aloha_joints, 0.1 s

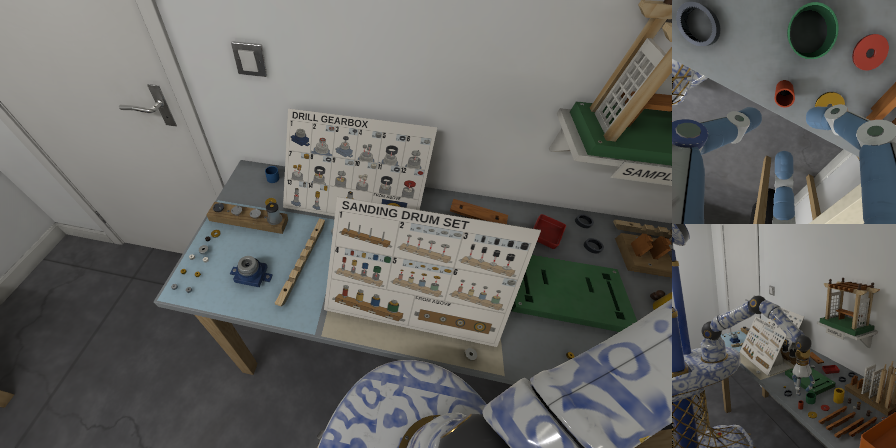R joints 47 53 -30 73 27 61 9, 310 -515 117, 0 0 -100, 2 -100 0, 45, tips 0 -31 146, 27 15 146, -26 15 146. Torso joints 581. Base. Camera 14 166 780, 61 13 -78, 20 -98 0
[0.824, 0.929, -0.516, 1.269, 0.464, 1.061, 0.164, 0.32, 0.000, -0.031, 0.146, 0.027, 0.015, 0.146, -0.026, 0.015, 0.146, 0.581, 0.000, 0.000, 0.000]

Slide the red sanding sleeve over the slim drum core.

[0.824, 0.959, -0.503, 1.284, 0.477, 1.008, 0.159, 0.28, 0.000, -0.029, 0.146, 0.024, 0.014, 0.145, -0.023, 0.013, 0.145, 0.581, 0.000, 0.000, 0.000]
